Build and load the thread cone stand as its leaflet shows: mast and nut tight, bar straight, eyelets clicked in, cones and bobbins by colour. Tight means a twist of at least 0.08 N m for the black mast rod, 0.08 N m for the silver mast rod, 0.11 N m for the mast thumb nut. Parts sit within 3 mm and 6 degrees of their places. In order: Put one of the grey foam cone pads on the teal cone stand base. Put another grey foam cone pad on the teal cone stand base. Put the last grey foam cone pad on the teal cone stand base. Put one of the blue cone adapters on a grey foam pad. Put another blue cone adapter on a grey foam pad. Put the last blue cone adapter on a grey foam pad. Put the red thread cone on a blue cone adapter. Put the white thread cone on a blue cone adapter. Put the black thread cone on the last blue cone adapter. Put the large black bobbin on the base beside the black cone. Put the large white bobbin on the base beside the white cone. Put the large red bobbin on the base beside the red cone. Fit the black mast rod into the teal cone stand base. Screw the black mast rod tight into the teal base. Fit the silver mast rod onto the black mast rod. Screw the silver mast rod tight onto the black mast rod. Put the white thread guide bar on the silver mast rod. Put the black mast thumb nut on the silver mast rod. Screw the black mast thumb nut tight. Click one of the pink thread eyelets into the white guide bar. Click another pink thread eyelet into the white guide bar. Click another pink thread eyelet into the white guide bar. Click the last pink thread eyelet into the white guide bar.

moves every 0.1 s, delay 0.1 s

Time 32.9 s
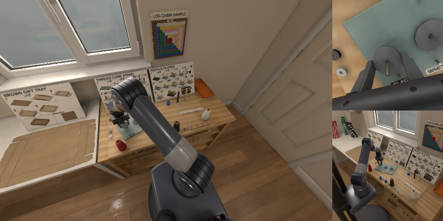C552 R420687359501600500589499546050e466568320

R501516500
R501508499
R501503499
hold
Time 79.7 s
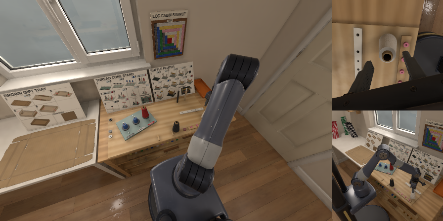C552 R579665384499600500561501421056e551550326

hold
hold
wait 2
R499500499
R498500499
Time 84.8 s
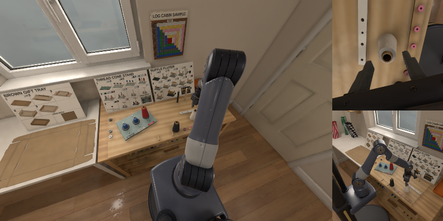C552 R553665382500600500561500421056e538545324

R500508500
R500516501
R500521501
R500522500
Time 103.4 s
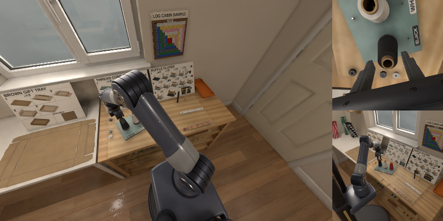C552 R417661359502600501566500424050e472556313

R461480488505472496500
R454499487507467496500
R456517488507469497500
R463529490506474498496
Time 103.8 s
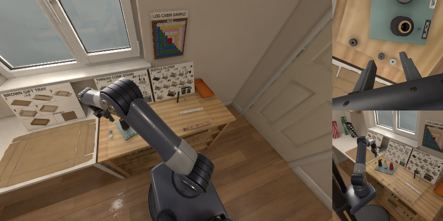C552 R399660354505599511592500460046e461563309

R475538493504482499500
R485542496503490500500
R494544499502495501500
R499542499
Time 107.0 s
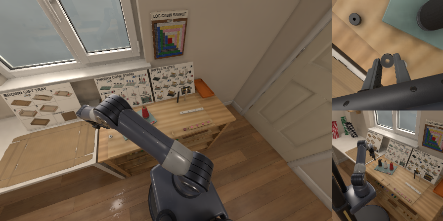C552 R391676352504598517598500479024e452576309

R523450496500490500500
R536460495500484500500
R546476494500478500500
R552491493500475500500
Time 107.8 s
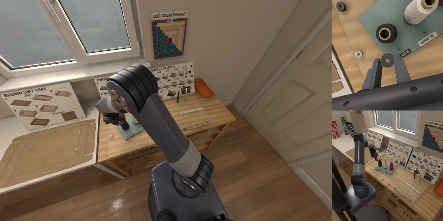C552 R425664347493598516593501536024e478545303

R515542498500493499500
R508541499500497500500
R503534500
R501524500
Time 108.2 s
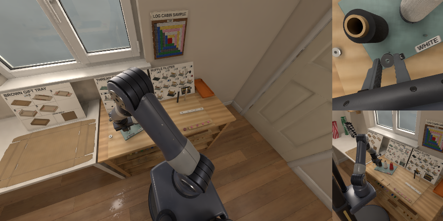C552 R429680347492599515591500542024e474551308

R501511499
R501503499
hold
hold
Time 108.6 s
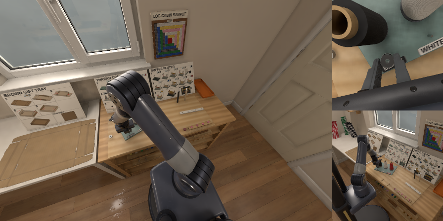C552 R429684347492598515591501542024e471555310

hold
R501501500
R501503500
R501504500
R501503500
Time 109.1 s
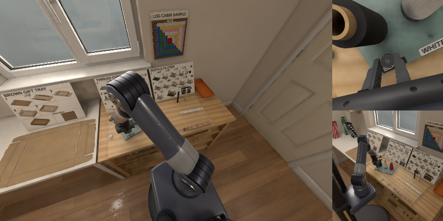C552 R429686347492599515591501542024e470555311

R501504500
R501504500
R501504500
R501504500
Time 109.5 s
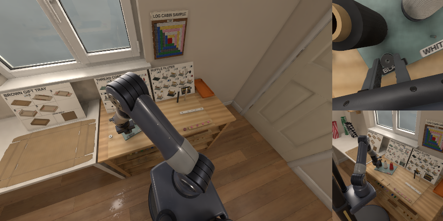C552 R429688347492599515591501542024e469557311

R501504500
R501504500
R501503499
R501503499
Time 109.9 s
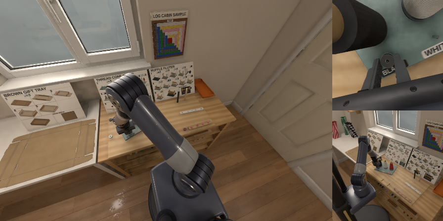C552 R429690347492599515591501542024e468558312

hold
hold
hold
R501500500500500500514
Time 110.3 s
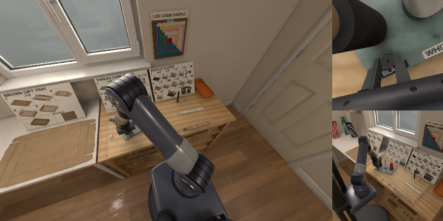C552 R429690347492599515591501542024e468559312

hold
hold
hold
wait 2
R502488500
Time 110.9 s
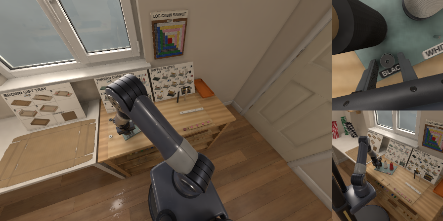C552 R429691347492599515591500542038e468559313

R501476500
R499462499
R496453498500499500500
R486450496500497500500
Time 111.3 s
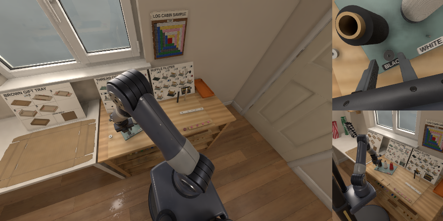C552 R428678347492598515590501543038e472553309

R474455495500496500503
R461468493500494500500
R452483492500493500500
R450502492500493500500
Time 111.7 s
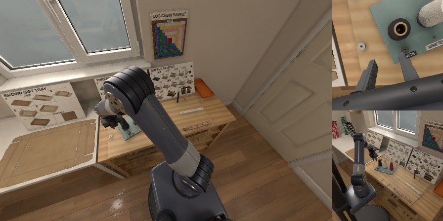C552 R411662344491598515586500550041e472549302

R454516493501493500500
R467529494501495500500
R479538496500497500500
R489542498500498501500
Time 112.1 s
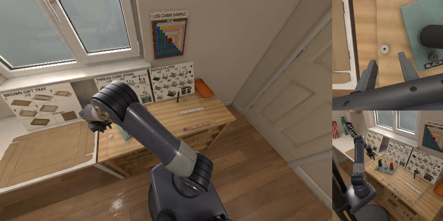C552 R397671342491598515583499556041e463558303

R495541500500499501500
R499533500
R500524500
R501512499
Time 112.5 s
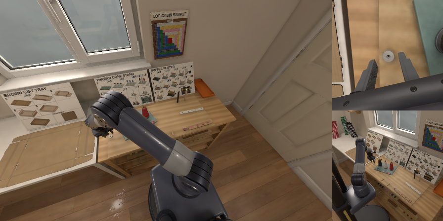C552 R394688341490598514582500558041e454570306

hold
hold
hold
R502506500
R502512500
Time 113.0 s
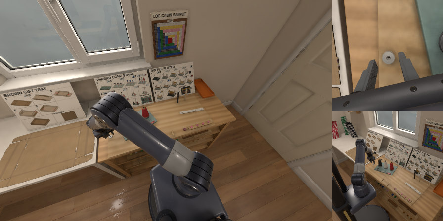C552 R394689341490598515582500558041e454571306

R501512500
R501508500
R501504500
hold
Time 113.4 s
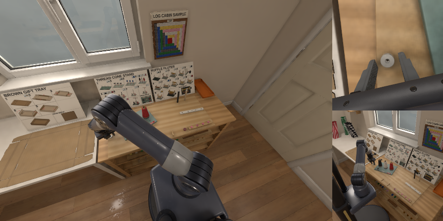C552 R395694341490598514582500558041e453574307

hold
R501499500500500500476
hold
hold
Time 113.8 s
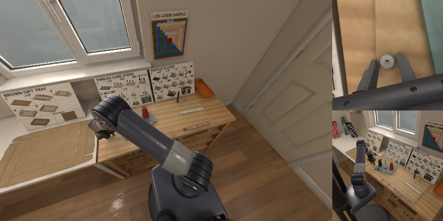C552 R395695342490598514582500558027e452574307

hold
hold
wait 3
R501488499
R501475499
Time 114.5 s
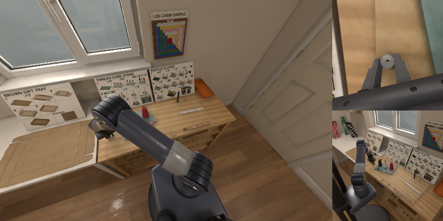C552 R395694342490598514582500558024e453573307

R502460499
R503450500
R506443502
R512444503
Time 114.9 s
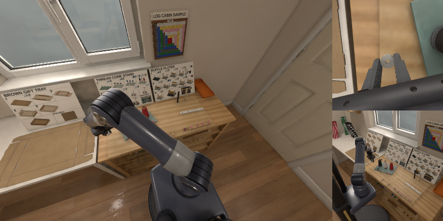C552 R395676342490598515582500558024e461561303

R525451508
R538461513
R548476517
R553489519
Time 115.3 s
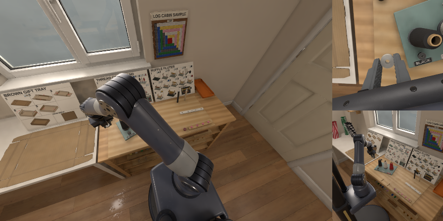C552 R405658345490598515582500558024e471550302

R556498520
R556503520
R552511518
R548519517
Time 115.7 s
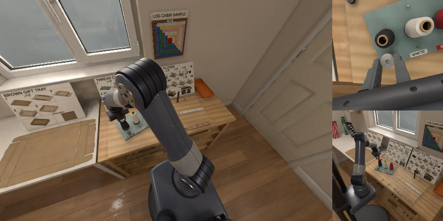C552 R431656354490598514582500558024e486542305

R539529514500500500500
R528537510
R517542506
R508541503
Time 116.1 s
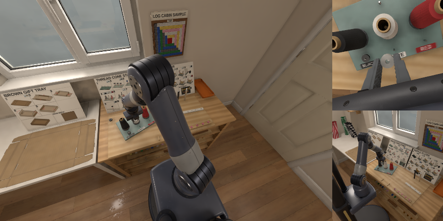C552 R445668359489599514582501558024e487544312

R504535501
R502525500
R501512499
R501503499
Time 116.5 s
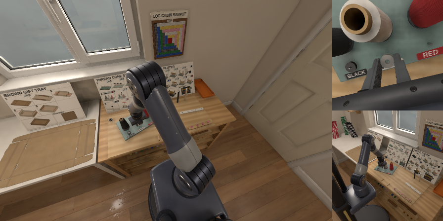C552 R447683360490598514582500558024e482552319

hold
R501499500
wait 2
R501500499
R500502499
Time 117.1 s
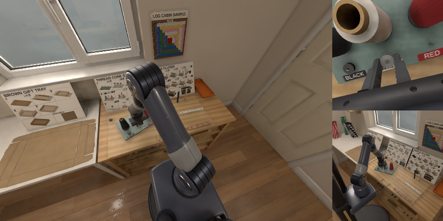C552 R447684360490598514582500558024e482553320

R500504500
R500505500
R500504500
R501504499
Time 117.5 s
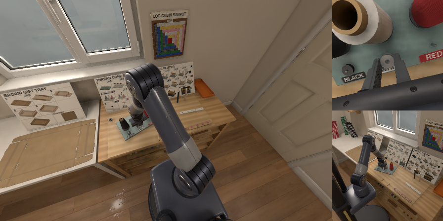C552 R447686360490598514582500558024e481554320

R501504499
R501505500
R501504500
R501504500
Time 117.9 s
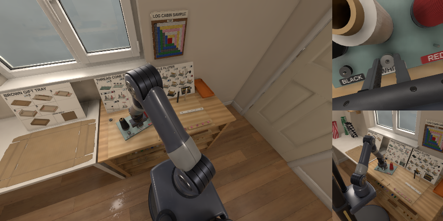C552 R447689360490598514582500558024e480556321

R501504499
R501504500
R501503500
hold
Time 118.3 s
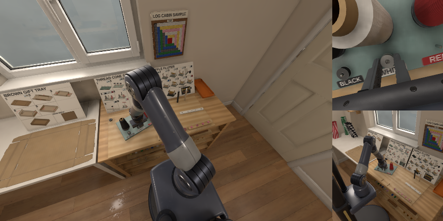C552 R447691360490598514582500558024e479557322

hold
R500500499500500500514
hold
R501499500
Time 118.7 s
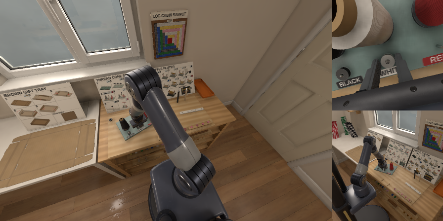C552 R447691360490599514582500558033e479557323

hold
hold
hold
R504491499500499500500
R510484499500497500500
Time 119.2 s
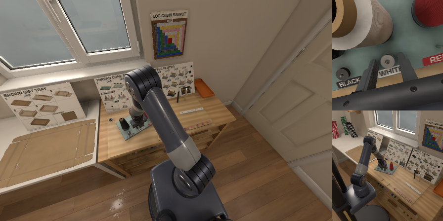C552 R447691360490599514582500558038e479557323

R528488498500493500500
R545496498500488500500
R554498498500485500500
R556499497500484500500
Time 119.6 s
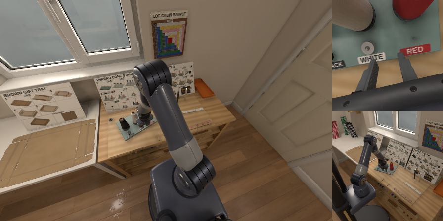C552 R464686359487598512571501570038e490551323

R556499497500484499500
R557500497501483499503
R556499497501483499500
R557500497500484499500
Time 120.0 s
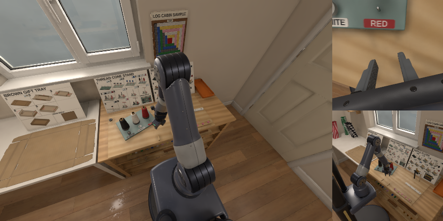C552 R485686358485598509555500584041e501548326

R556500497500484499500
R557500497500483499500
R556499497500483499500
R556499497500484499500
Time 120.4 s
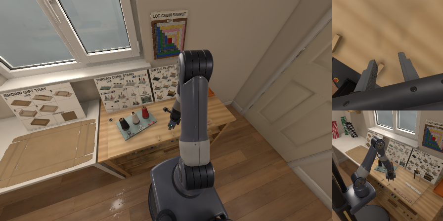C552 R509686357483598505533501594041e518547328

R555500497500484499500
R550502497500485499500
R534507498500490499500
R517512499500495499500
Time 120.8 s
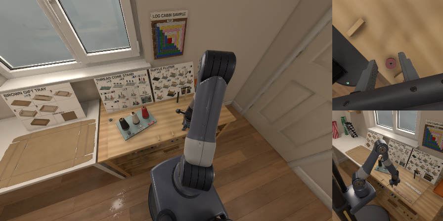C552 R531686356482598502512500599041e535548328

R506509500
R502503500
hold
hold
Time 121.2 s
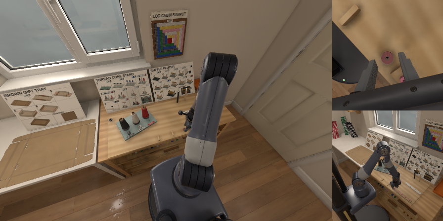C552 R533689355482598501509500600041e538550331

hold
hold
R499501500
hold
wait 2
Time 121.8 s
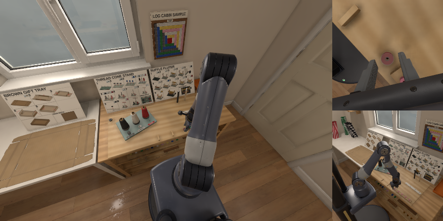C552 R533690356483598501509500600041e538550331

R499505499500499500500
R499510498
R499511498
R500508499
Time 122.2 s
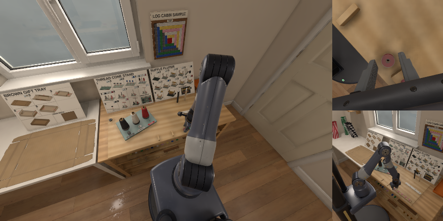C552 R533693355483598501508500600041e538553334

R500504500
hold
hold
R500500499501500500476
hold
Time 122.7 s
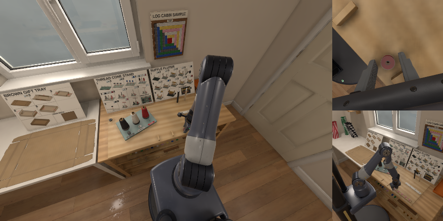C552 R533694355483598501508500600041e539554335

R500499500500500500500
hold
hold
hold
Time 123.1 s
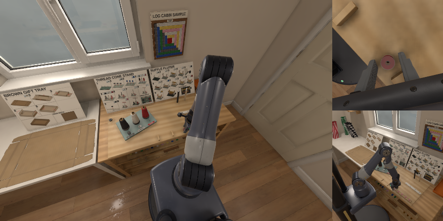C552 R533694355483598501508500600034e538554335

hold
R501500499
hold
hold
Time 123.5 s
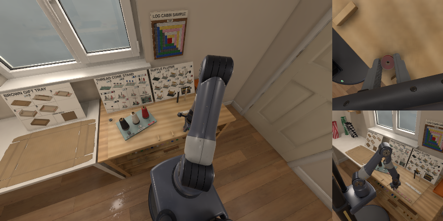C552 R533694355483598502508500600024e539554334

hold
R497489500500501500500
R490480502500503500500
R471482507500509500500
R452489512500515500500
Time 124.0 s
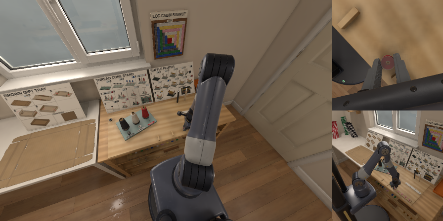C552 R531690356483598502510500599024e536550331

R442492515500518500500
R440493515500519501500
R440493515500520502500
R440493516501520501500
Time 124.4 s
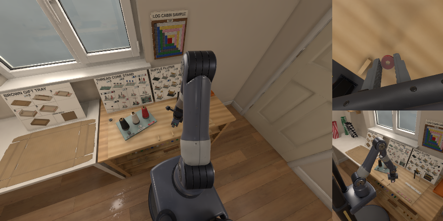C552 R508686362485599506535500594024e519548330

R441493515500519501500
R441493515500519501500
R443493515500519501500
R447494513500518501500
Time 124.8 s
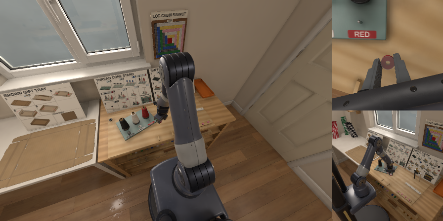C552 R482683369487599510561500579024e503549328

R460500509500514501500
R477507506500508501500
R491506503
hold
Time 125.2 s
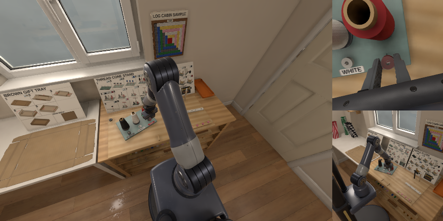C552 R464684374489599513576500565024e492554328

hold
hold
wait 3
R502499499500501500500
hold
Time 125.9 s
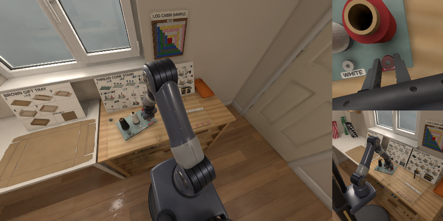C552 R464684374489599513576500565024e492554328

R501499500
hold
hold
R501501499
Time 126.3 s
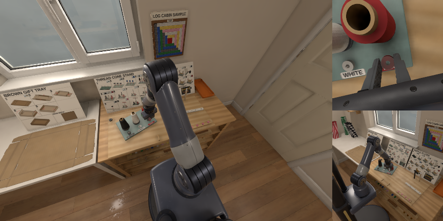C552 R464684374489599513576500565024e492554328

R500503499
R500504500
R500504500
R500504500
